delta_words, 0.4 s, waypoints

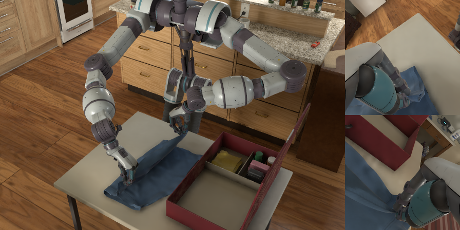R -188 1235 1161, -7 99 -10, 82 0 -57, 0, tips 20 49 153, 32 60 154, 6 64 154. L 60 1200 1465, 14 99 -8, 84 -16 -51, 0, tips 19 -45 153, 29 -61 154, 6 -61 153. Base. Camera 1360, 1 60 80, 100 -1 0

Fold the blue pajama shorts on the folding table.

R right 23 down 28 near 13 tipaway 2 ccw 1 tipright 1t505530487i496483491m501491496 L right 33 down 38 near 21 tipnear 1 tipright 1t506468487i499520490m501507497 B500500500
